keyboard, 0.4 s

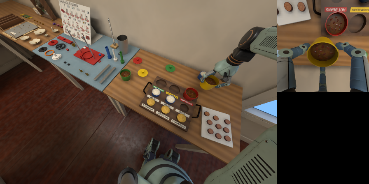R 438 454 329, 1 100 0, -50 0 87, 77, tips 0 -47 146, 41 23 146, -41 23 146. Base. Camera 613, 0 88 48, 100 0 0

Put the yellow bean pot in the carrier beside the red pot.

> a89 f2 w9 x15
